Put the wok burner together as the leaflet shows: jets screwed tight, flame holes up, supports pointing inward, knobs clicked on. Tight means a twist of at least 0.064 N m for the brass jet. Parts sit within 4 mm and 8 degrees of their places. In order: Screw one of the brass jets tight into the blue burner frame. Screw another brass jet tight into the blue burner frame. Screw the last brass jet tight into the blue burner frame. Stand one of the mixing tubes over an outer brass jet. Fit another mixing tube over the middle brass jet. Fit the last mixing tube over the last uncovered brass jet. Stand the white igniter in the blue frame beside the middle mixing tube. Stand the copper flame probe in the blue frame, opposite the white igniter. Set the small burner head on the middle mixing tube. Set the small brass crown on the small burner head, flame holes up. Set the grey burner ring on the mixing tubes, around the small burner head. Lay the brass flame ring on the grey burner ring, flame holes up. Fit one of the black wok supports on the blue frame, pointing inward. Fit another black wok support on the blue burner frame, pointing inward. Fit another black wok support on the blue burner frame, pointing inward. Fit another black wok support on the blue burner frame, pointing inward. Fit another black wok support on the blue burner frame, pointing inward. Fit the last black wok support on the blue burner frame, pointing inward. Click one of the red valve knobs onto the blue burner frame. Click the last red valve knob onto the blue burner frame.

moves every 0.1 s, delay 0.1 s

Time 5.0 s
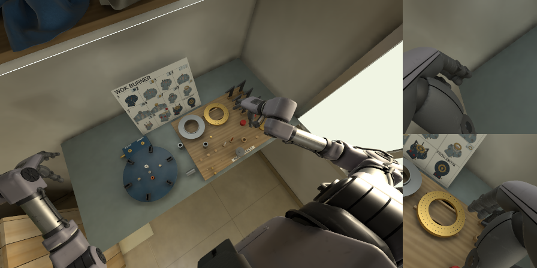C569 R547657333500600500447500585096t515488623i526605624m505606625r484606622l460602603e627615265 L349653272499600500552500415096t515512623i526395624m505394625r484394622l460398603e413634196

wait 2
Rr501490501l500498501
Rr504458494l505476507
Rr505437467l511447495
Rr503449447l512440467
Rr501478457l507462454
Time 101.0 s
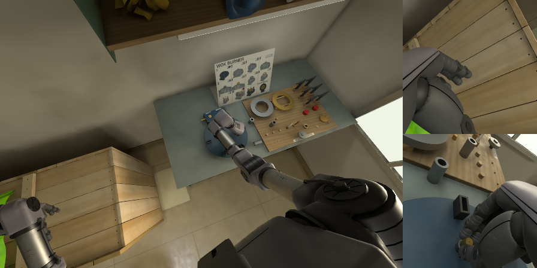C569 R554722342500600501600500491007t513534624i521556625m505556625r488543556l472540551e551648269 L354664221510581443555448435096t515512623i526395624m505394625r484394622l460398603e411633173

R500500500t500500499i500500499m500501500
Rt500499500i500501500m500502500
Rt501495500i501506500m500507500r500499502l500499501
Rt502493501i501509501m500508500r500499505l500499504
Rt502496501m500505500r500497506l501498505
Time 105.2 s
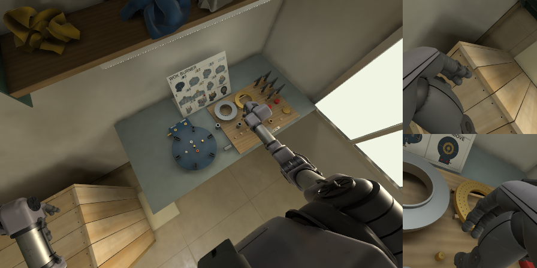C568 R571711372500600500498500600028t514525624i522568625m505568625r489540566l473538559e588641270 L353661224509581443555448435096t515512623i526395624m505394625r484394622l460398603e409630176

hold
hold
R500512499
R500524499
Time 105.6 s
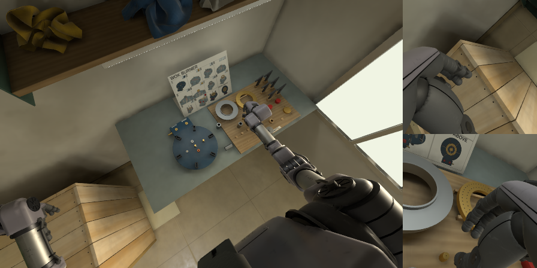C568 R573713371500600500498500600028t514525624i522568625m505568625r489540566l473538559e590643270 L355663222510581443555448435096t515512623i526395624m505394625r484394622l460398603e412631174

R500531498
R500531499
R500523499500500500500
R499515499
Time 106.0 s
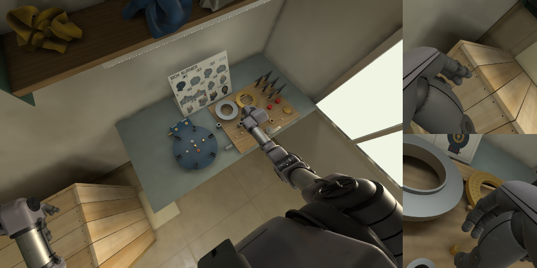C568 R573724371500600500498500600028t514525624i522568625m505568625r489540566l473538559e584644272 L355663222510581443555448435096t515512623i526395624m505394625r484394622l460398603e412631174

hold
R501502500
hold
hold
hold
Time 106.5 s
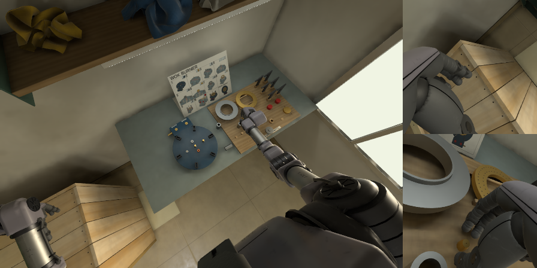C568 R573728371500600500498500600028t514525624i522568625m505568625r489540566l473538559e581644274 L355663222510581443555448435096t515512623i526395624m505394625r484394622l460398603e412631174

R500502500
R500504501
R499505501
R500500500
Rt501502500
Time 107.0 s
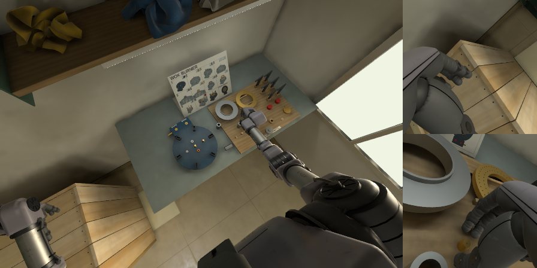C568 R573729371500600500498500600030t514524625i522568625m505568625r489540566l473538559e580644274 L355663222510581443555448435096t515512623i526395624m505394625r484394622l460398603e412631174

R500500499
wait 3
Rt500501500i500501501
R499500500t500505500i500498501m500496500
Ri500496500m500495500
